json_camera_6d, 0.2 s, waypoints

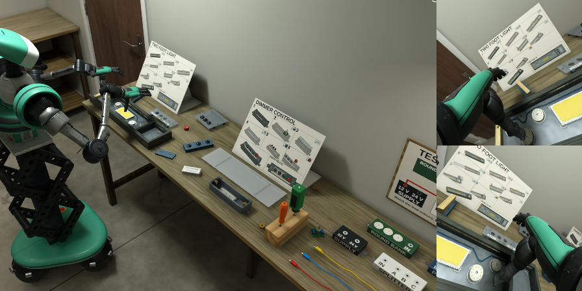R -431 -228 2216, 21 59 78, 72 -63 28, 96, tips 15 -28 114, 21 121 114, 4 122 116, -12 122 112, -28 117 92. L -594 -350 2361, 29 64 71, -70 65 -30, 96, tips 15 27 114, 21 -121 114, 4 -122 116, -12 -122 112, -28 -115 94. Base. Camera 2232, 2 -78 -62
{"right": {"position": [-0.431, -0.228, 2.216], "rotation": [-0.657, -0.507, 0.557, 0.723, -0.632, 0.278], "gripper": 0.096, "thumb": [0.015, -0.028, 0.114], "index": [0.021, 0.121, 0.114], "middle": [0.004, 0.122, 0.116], "ring": [-0.012, 0.122, 0.112], "little": [-0.028, 0.117, 0.092]}, "left": {"position": [-0.594, -0.350, 2.361], "rotation": [0.648, 0.409, -0.642, -0.703, 0.646, -0.298], "gripper": 0.096, "thumb": [0.015, 0.027, 0.114], "index": [0.021, -0.121, 0.114], "middle": [0.004, -0.122, 0.116], "ring": [-0.012, -0.122, 0.112], "little": [-0.028, -0.115, 0.094]}, "base": [0.000, 0.000, 0.000]}

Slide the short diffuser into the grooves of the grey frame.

{"right": {"position": [-0.430, -0.228, 2.216], "rotation": [-0.657, -0.508, 0.557, 0.723, -0.632, 0.278], "gripper": 0.096, "thumb": [0.015, -0.028, 0.114], "index": [0.021, 0.121, 0.114], "middle": [0.004, 0.122, 0.116], "ring": [-0.012, 0.122, 0.112], "little": [-0.029, 0.119, 0.092]}, "left": {"position": [-0.594, -0.350, 2.362], "rotation": [0.648, 0.410, -0.642, -0.704, 0.645, -0.298], "gripper": 0.096, "thumb": [0.015, 0.027, 0.114], "index": [0.021, -0.121, 0.114], "middle": [0.004, -0.122, 0.116], "ring": [-0.012, -0.122, 0.112], "little": [-0.028, -0.118, 0.091]}, "base": [0.002, -0.010, 0.000]}
